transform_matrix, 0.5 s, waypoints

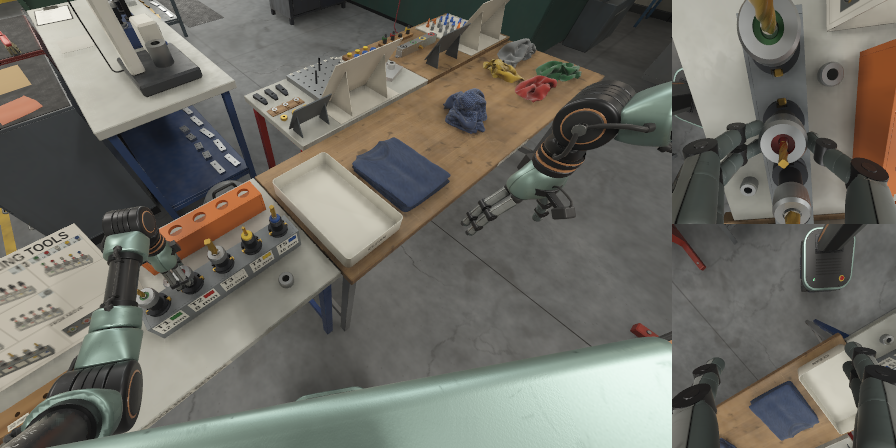R 394 -396 420, 0 0 -100, 0 100 0, 126, tips 0 -75 146, 12 74 147, -12 74 147. L 515 353 165, -1 0 -100, 93 37 -1, 42, tips 0 30 145, 12 -29 146, -12 -29 146. Base. Camera 125 -12 875, 56 -9 -82, -16 -99 0
right matrix: -1.000 0.000 -0.001 0.394 0.000 1.000 0.001 -0.396 0.001 0.001 -1.000 0.420; gripper: 0.126; thumb: 0.000 -0.075 0.146; index: 0.012 0.074 0.147; middle: -0.012 0.074 0.147
left matrix: -0.372 0.928 -0.006 0.515 0.928 0.372 -0.004 0.353 -0.001 -0.007 -1.000 0.165; gripper: 0.042; thumb: 0.000 0.030 0.145; index: 0.012 -0.029 0.146; middle: -0.012 -0.029 0.146
base: 0.000 0.000 0.000

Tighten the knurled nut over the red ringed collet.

right matrix: -1.000 0.000 -0.002 0.394 0.000 1.000 0.002 -0.396 0.002 0.002 -1.000 0.419
left matrix: -0.238 0.971 0.001 0.515 0.971 0.238 -0.003 0.353 -0.003 0.000 -1.000 0.165; gripper: 0.050; thumb: 0.000 0.033 0.145; index: 0.012 -0.033 0.146; middle: -0.012 -0.033 0.147
